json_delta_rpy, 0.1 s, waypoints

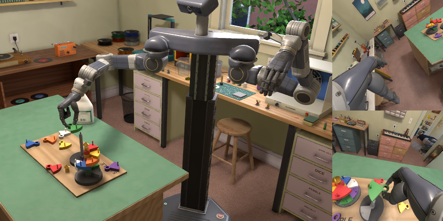R 482 -469 195, 27 25 -93, 68 -74 0, 9, tips 15 30 124, 15 63 125, 7 45 63, -10 43 56, -22 41 51. L 373 339 437, 2 -5 -100, -92 38 -4, 96, tips 15 12 123, 21 -106 124, 4 -106 125, -13 -107 122, -28 -104 102. Base. Camera 1634 304 885, -87 -25 -42, -29 96 3

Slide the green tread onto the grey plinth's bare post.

{"right": {"position": {"x": -2.1, "y": 11.7, "z": 0.8}, "rotation": {"roll": 0.2, "pitch": -0.2, "yaw": 13.4}, "grip": 0.00, "thumb": {"thumb_x": 2.2, "thumb_y": 20.4, "thumb_z": -6.9}, "index": {"index_x": 2.8, "index_y": -18.6, "index_z": -6.6}, "middle": {"middle_x": 0.0, "middle_y": 0.0, "middle_z": -0.1}, "ring": {"ring_x": -0.1, "ring_y": 0.3, "ring_z": -0.3}, "little": {"little_x": 0.4, "little_y": 0.0, "little_z": 0.0}}, "left": {"position": {"x": -0.1, "y": 0.2, "z": -0.1}, "rotation": {"roll": 0.0, "pitch": -0.1, "yaw": 0.0}}, "base": {"forward": -0.4, "left": 0.3, "turn_left": 0.0}}
